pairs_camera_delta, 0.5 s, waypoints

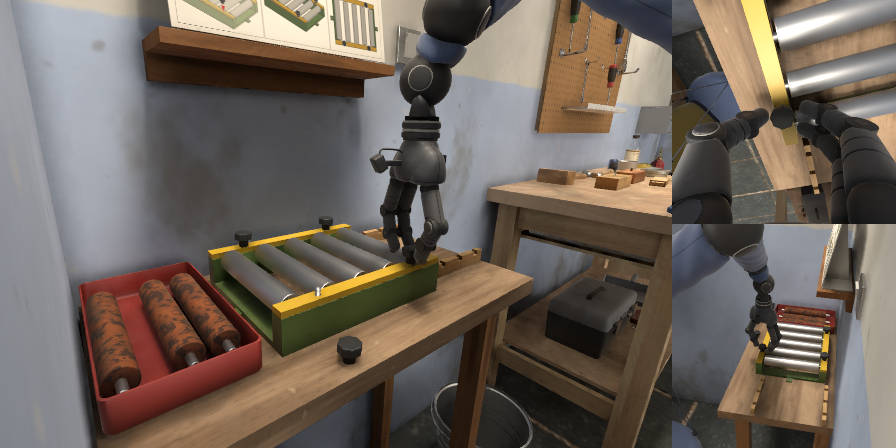R 130 36 602, -2 96 27, -35 -26 90, 38, tips 0 -32 177, 15 29 178, -15 29 178. Base. Camera 298, 2 -96 -27

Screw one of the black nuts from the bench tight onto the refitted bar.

position x=+0 y=+1 z=+0 rotation rx=+0.6 ry=-17.8 rz=-5.2 grip=-19 thumb thumb_x=+0 thumb_y=+13 thumb_z=-3 index index_x=+0 index_y=-10 index_z=-2 middle middle_x=+0 middle_y=-9 middle_z=-2 | base forward=+0 left=+0 turn_left=+0.0
